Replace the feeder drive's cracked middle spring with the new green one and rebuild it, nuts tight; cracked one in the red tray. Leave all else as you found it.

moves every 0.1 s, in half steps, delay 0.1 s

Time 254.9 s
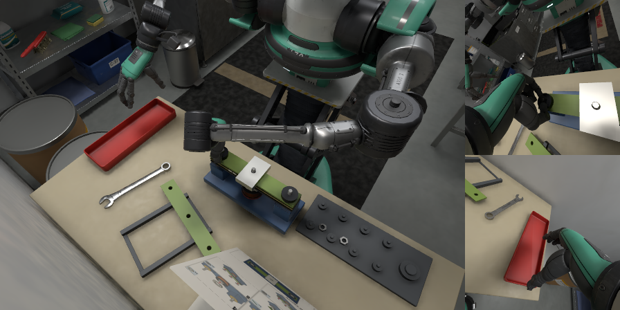C553 R430646419500600500426500433096t515488623i521606624m504606625r487607622l472604602e455595521 L488646363501600499514499401005t518468606i519440608m507456572r490460564l479461558e570596337

L503498496501382502500t501487494i501514492m500500497r500500497l501499497
L503496496501384502500i500514493m500500497r500500497e595460481
L502496499501396502500m500500497l500500498e571436495
L501496497501406502500m500500497r500500497l500500498
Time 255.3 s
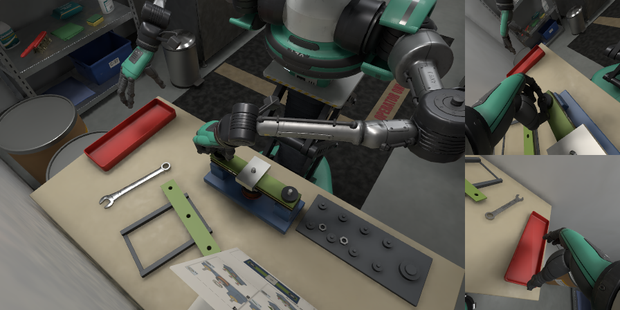C553 R430646419500600500426500433096t515488623i521606624m504606625r487607622l472604602e455595521 L488646363501600500576499435004t518467606i520441608m507456569r491460561l479460555e585591333

L502498499501414502500
L503496501499418503500t503487492m500500497r500500497l500499498e509422520
L503496501498422501500e492440519
L503498501499420498500m500500497r499499498l500499498e487484506
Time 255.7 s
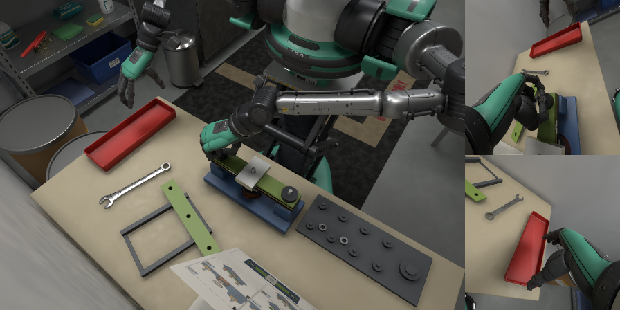C553 R430646419500600500426500433096t515488623i521606624m504606625r487607622l472604602e455595521 L489646362500600500600500490003t516467606i524442608m507456565r491460558l479460553e591576336

L501496502500408500500e472518498
L501496502500396500500t505487493m500499498
L499496503498388501500r500499499l500499499
L499496503497384499500
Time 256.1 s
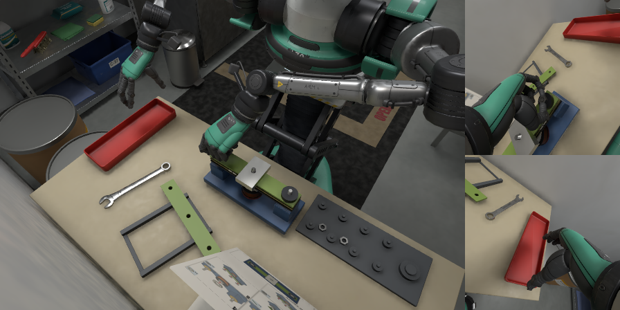C553 R430646419500600500426500433096t515488623i521606624m504606625r487607622l472604602e455595521 L490646362500600501584499555003t517467607i524442608m507456563r490459557l478459552e586576337

L497496504497384499500e396492538
L496496502499382498500t505487492i498513492r500498499
L496498502499382498500e404500550
L496498502499382498500e410504553
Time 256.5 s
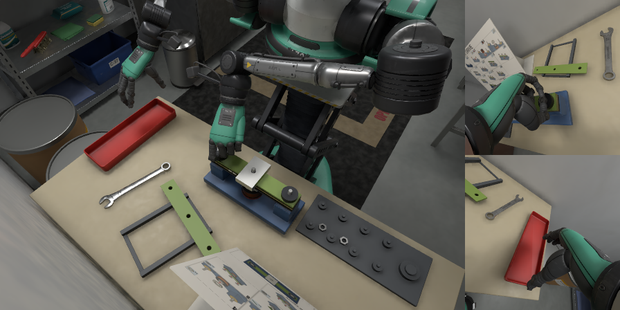C553 R430646419500600500426500433096t515488623i521606624m504606625r487607622l472604602e455595521 L490646363499600501515499599004t518467607i519441608m507455562r490457556l478458551e566575343

L499498503499382498500i502512493e424510554
L499498503501394497500e439504549
L498498501501434497500
L497496499501474497500
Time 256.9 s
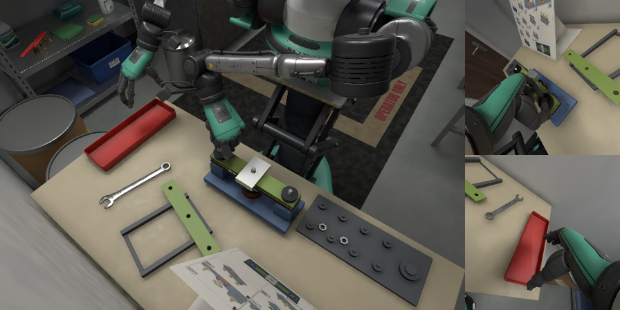C553 R430646419500600500426500433096t515488623i521606624m504606625r487607622l472604602e455595521 L490646364499600500442500582004t520467606i518441608m507455562r490457556l478458551e551575353

hold
hold
L500500500500500500500
hold
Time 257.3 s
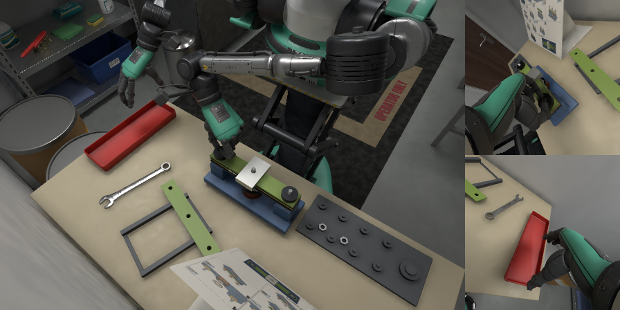C553 R430646419500600500426500433096t515488623i521606624m504606625r487607622l472604602e455595521 L490646364499600499438500579004t520467606i518441608m507455562r490457556l478458551e549575355

hold
Lt500487493
L500500500500500500500
hold
hold
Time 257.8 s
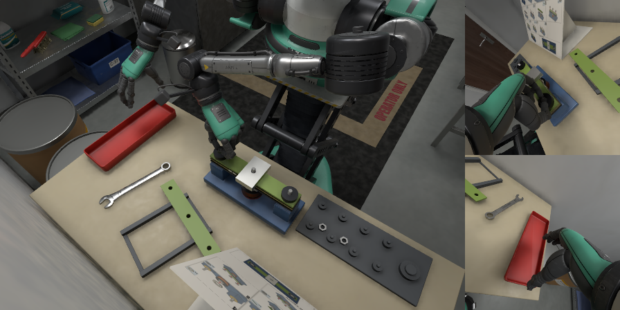C553 R430646419500600500426500433096t515488623i521606624m504606625r487607622l472604602e455595521 L490646364498600498438501579004t520467606i518441608m507455562r490457556l478458551e549575355

hold
L500500500500500500500
hold
hold
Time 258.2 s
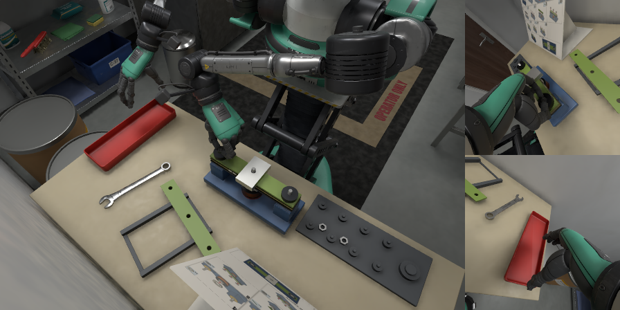C553 R430646419500600500426500433096t515488623i521606624m504606625r487607622l472604602e455595521 L490646364498600497438501579004t520467606i518441608m507455562r490457556l478458551e549575355

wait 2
L499498498505502497500t500493497i501507497
L497496499507506497500t501500500i500501500
L497498499505506497500t500501500i500499500
L499498498503514496500t500502499i500499499
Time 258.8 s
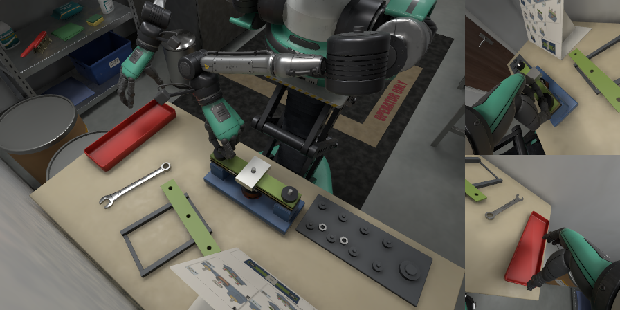C553 R430646419500600500426500433096t515488623i521606624m504606625r487607622l472604602e455595521 L490646364499600499440500580005t520468607i518440609m507455562r490457556l478458551e550575354

L499500498501550497500t500502499i500499499
L500498496502590499500t500503499i500498499e549472472
L501498497502612499500t499508501i499491499m500501504r500502504l500501503
L502498499500616500500t498506501m500501506e576478460
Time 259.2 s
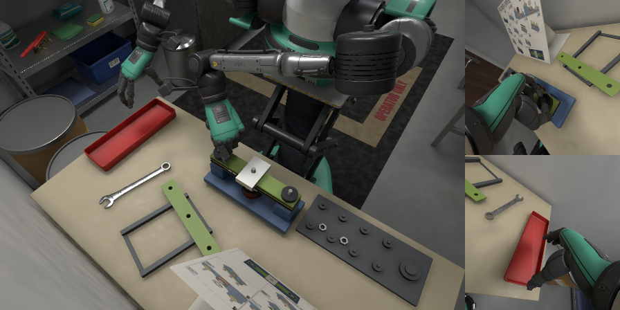C553 R430646419500600500426500433096t515488623i521606624m504606625r487607622l472604602e455595521 L489646363499600500470500595008t520470606i518438608m507455562r490457556l478458551e554572351

L501498497500616500500i499495500r500502507l501502506
L499498498502614499500t499499499m500500506r500500504e597492456
L499500498502614499500t499499499m500500506r500500504l500500503
L499500498503614501500l500500502e596514465
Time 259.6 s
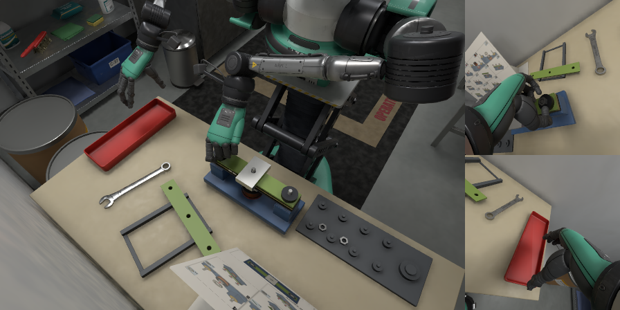C553 R430646419500600500426500433096t515488623i521606624m504606625r487607622l472604602e455594521 L489646363501600500551500586017t518476607i517431608m507456569r490459562l479460556e572569343

L499500498503606501500r500500502l500500502
L499500498503596501500r500500502e558510486
L497500499503586501500m500500501
L495498498501580502500r500501501
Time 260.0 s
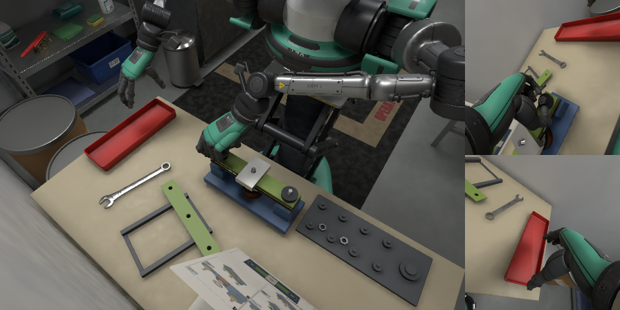C553 R430646419500600500426500433096t515488623i521606624m504606625r487607622l472604602e455595521 L489646363501600500598499518016t517475606i517431608m507456574r490459565l478460559e589572337

L495500498501578502500
L497500499503580501500r500501501e506574480
L500500500503584501500
L500502500502588499500
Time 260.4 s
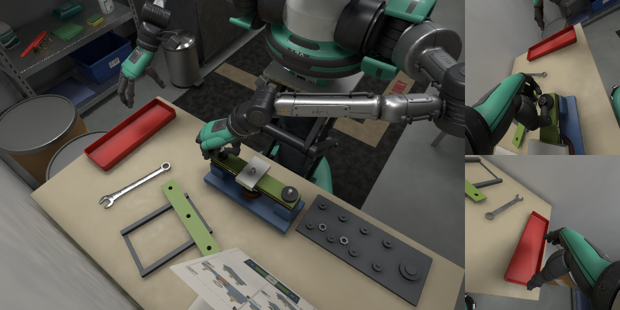C553 R430646419500600500426500433096t515488623i521606624m504606625r487607622l472604602e455595521 L488645363501600500593499462016t517475606i517431608m507456574r490460566l478460559e590586334

L499500503500598500500
L497500504500610500500e424544512
L497500504501616502500
L500500504500616500500e398516533
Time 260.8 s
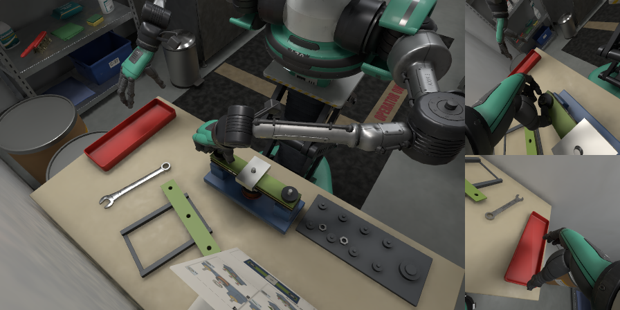C553 R430646419500600500426500433096t515488623i521606624m504606625r487607622l472604602e455594521 L488646363501600500544500410016t517475606i517431608m507456574r490460566l478460559e576595335

L502502504500616500500
L501500502500614500500e398498551
L501500502499580498500
L501498502497536499500
